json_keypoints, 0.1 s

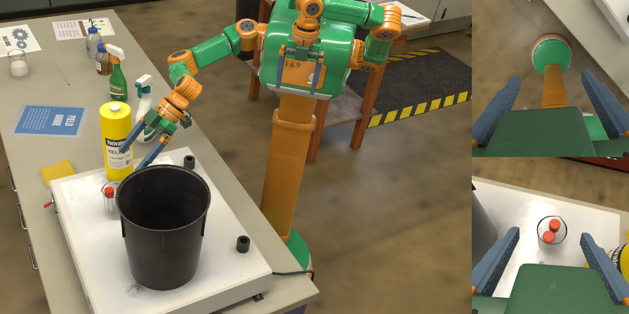R 530 -375 1044, 53 -48 -70, -67 -75 1, 80. L 279 -10 1186, 0 0 -100, 0 -100 0, 80. Camera 1461 18 1904, -76 -11 -64, -21 97 9
{"right": {"points": [466.4, -317.9, 1128.9, 562.7, -338.0, 1044.0, 496.4, -412.4, 1044.9]}, "left": {"points": [279.2, -9.9, 1306.4, 278.9, -59.8, 1186.3, 278.8, 40.2, 1186.5]}}

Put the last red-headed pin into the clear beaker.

{"right": {"points": [449.5, -301.3, 1153.7, 545.3, -321.8, 1068.4, 478.8, -395.8, 1069.6]}, "left": {"points": [278.9, -9.6, 1306.5, 278.9, -59.6, 1186.5, 278.7, 40.4, 1186.5]}}
